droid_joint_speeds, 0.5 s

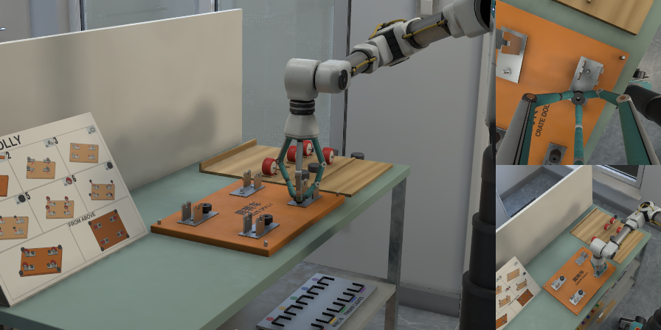R joints 62 46 -87 121 64 -85 -79, 461 -139 43, 0 0 -100, -91 42 0, 22, tips 0 -17 198, 15 9 198, -15 10 198. Torso joints 470. Base. Camera 143 1662 636, 23 -93 -27, -97 -24 0

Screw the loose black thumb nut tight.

[-0.06, 0.00, 0.07, 0.00, -0.02, -0.04, 0.86, 0.96, 0.000, 0.000, 0.000, 0.000, 0.000, 0.000, 0.000, 0.000, 0.000, -0.002, 0.000, 0.000, 0.000]
